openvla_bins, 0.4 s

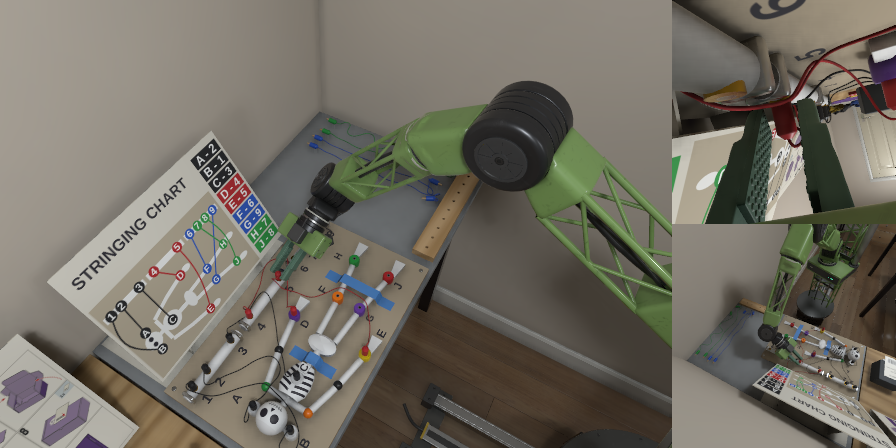R -133 120 1081, -55 83 3, 75 52 -40, 21. Base. Camera 979, 0 -60 -80

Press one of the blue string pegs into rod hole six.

145 104 127 140 124 111 52 128 128 128
